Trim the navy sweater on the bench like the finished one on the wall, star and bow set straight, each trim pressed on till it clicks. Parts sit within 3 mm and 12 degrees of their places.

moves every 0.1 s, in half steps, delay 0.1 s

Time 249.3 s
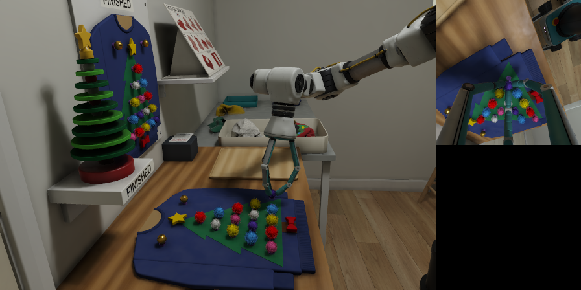C519 R533600442483597480535487407016t500486699i513508699m488507699e596543528

R502526496
R502518496
R502512498
hold
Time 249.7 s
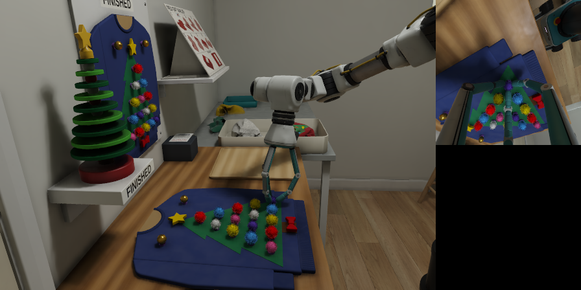C519 R533606442483597480535487407017t500485699i513508699m487507699e597545527

hold
hold
R500512498t500513495i485491494m517491493
R502518498t500516494i480488492m521488491
R502526498t500516494m522487490
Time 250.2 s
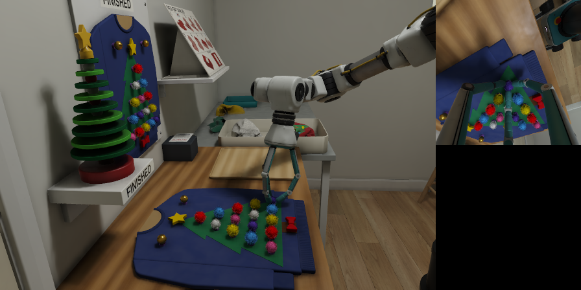C519 R533606442483597480535487407017t500485699i513508699m487508699e597546527

R502530498i480487492m521487491
R502530498t500517494
hold
hold
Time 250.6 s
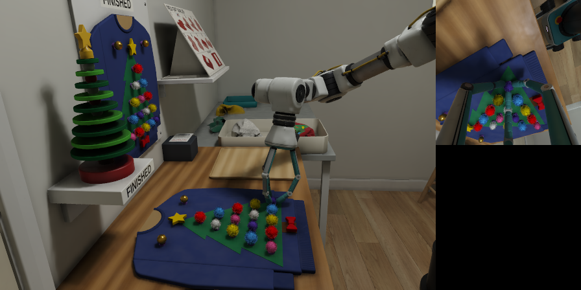C519 R533607442482596480535487407017t500486698i512509698m487508698e597546527

R500514498
R500504498
R500496498
R502492498
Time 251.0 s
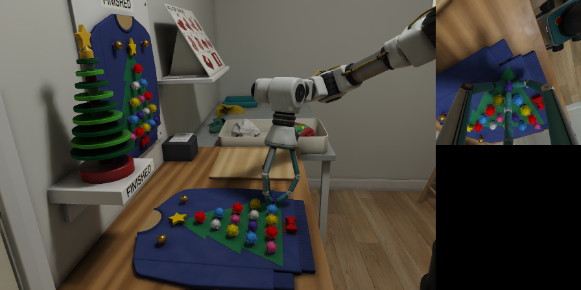C519 R533606442483597480535487407017t500486698i512509698m487508698e597546527

R502492496
R502492496
hold
hold
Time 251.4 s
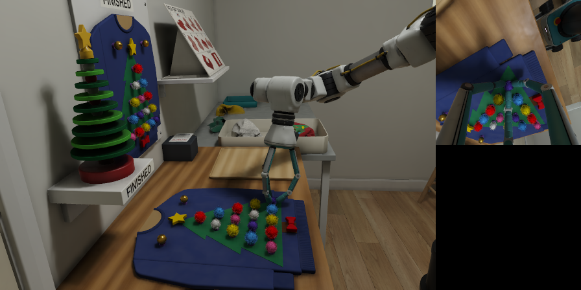C519 R533606442484597480535487407017t500485698i513508699m487507698e597546527

R502496498t500509497i489494496m510494496
R502494498t500501500i499500500m500501500
R502474498t500499500i501501500m499501500
R502446498
R502410498
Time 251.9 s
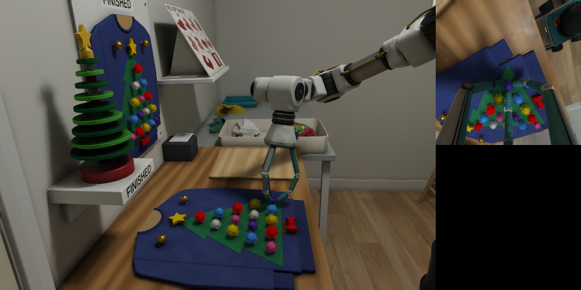C519 R533605442483597481535487407020t500483699i514509699m487508698e597545527

R506384500t500495500i505502500m495502500e477450513
R510366507t500488501i510505501m490506501
R521358515t500484501i514507501m485508501
R536364530t500482501i516508501m484509501
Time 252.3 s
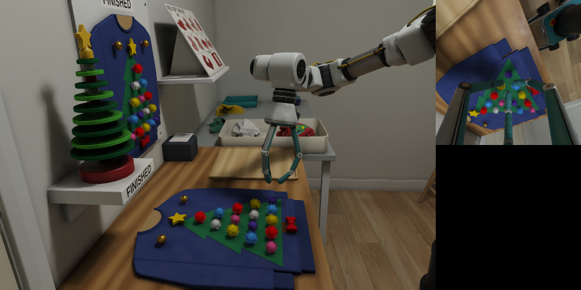C519 R533591442483597480535487407026t500481699i517510699m484510698e593539529

R555378545t500487500i512507500m488507500
R578414565m493504500
R593448580
R597476584t500499500i501500500
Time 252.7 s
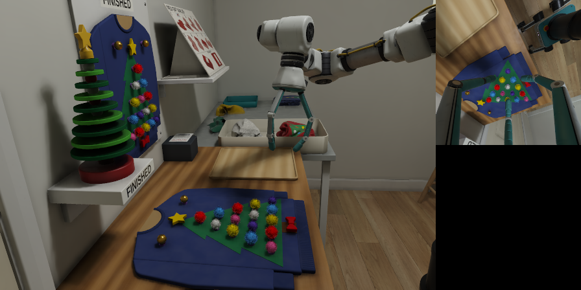C519 R541569449483597481535487407068t500459700i535520700m465520699e596529535

R588490575
R561496550
hold
R512498505
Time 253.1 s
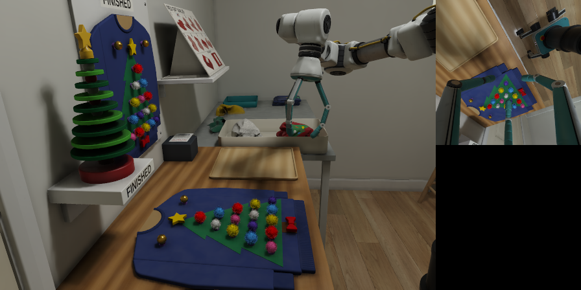C519 R555566462483597480535487407069t500459700i536520700m465520699e614524546

hold
hold
hold
hold
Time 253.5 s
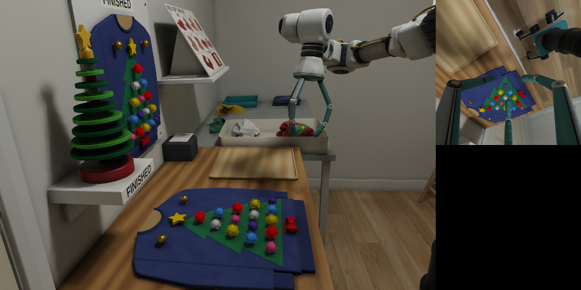C519 R557566463483597481535487407069t500459700i536520700m465520699e615524546

hold
hold
hold
hold
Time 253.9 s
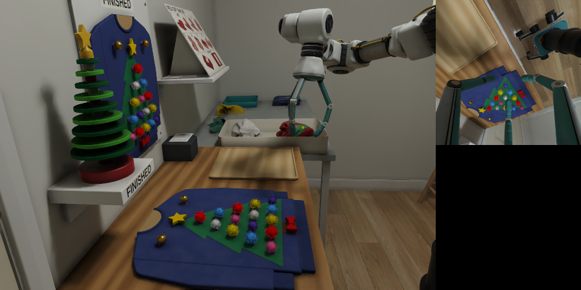C519 R557566463483597481535487407069t500459700i536520700m465520699e615524546

hold
hold
hold
hold
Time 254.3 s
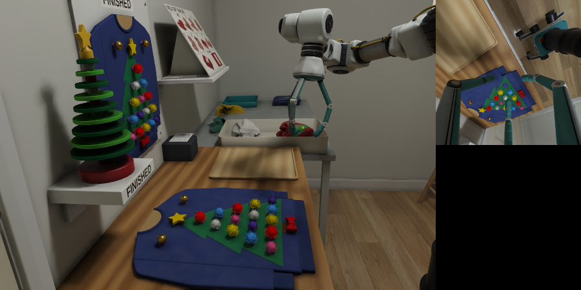C519 R557566463483597481535487407069t500459700i536520700m465520699e615524546

done
